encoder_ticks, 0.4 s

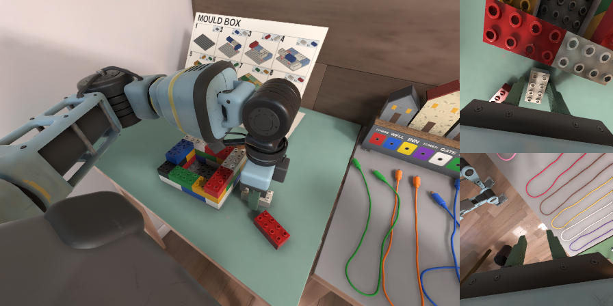R joints 152 79 -90 119 -71 112 -24, 384 -403 155, 0 -1 -100, 92 -39 0, 41. L joints 119 40 -80 120 91 -98 4, 439 154 14, 0 1 -100, 97 26 0, 45. Torso joints 313. Base. Head 38 43. Camera 209 50 368, 58 44 -69, 61 -79 0
3780,2948,1020,3397,1239,3326,1778,41,3402,2508,1133,3408,3080,933,2094,45,313,0,0,2048,2475,2541

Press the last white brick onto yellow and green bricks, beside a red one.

3780,2948,1020,3397,1239,3326,1778,41,3402,2508,1133,3408,3080,933,2094,0,313,0,0,2048,2474,2542
